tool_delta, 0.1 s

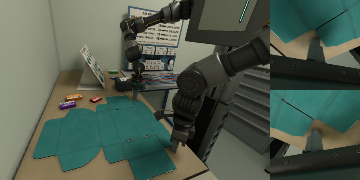R 36 382 728, 0 100 0, -92 0 40, 0. L 187 382 345, 0 100 0, 40 0 92, 0. Base. Camera 394, 4 41 91, 100 -10 0

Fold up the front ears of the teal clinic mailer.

R507494501 L506507501 B500500500
